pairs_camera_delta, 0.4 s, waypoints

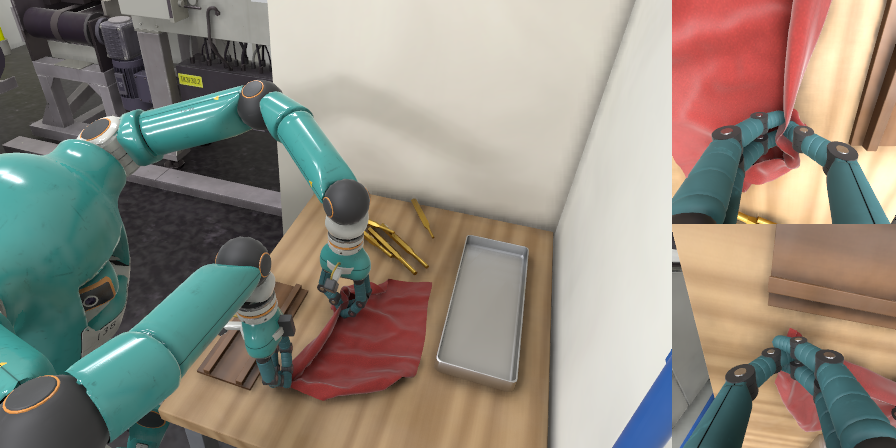R -90 247 801, 15 83 54, 13 -55 82, 0, tips 0 7 141, 12 -3 145, -12 -5 144. L 14 152 929, -1 80 60, -93 -24 30, 0, tips 0 6 144, 12 -6 146, -12 -6 146. Base. Camera 1583, 1 -80 -60

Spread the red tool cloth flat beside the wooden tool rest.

R: thumb thumb_x=+0 thumb_y=+12 thumb_z=-9 index index_x=+0 index_y=-15 index_z=-9 middle middle_x=+0 middle_y=-12 middle_z=-7 | L: grip=+61 thumb thumb_x=+0 thumb_y=+34 thumb_z=+1 index index_x=+0 index_y=-32 index_z=+1 middle middle_x=+0 middle_y=-33 middle_z=+1 | base forward=+0 left=+0 turn_left=+0.0
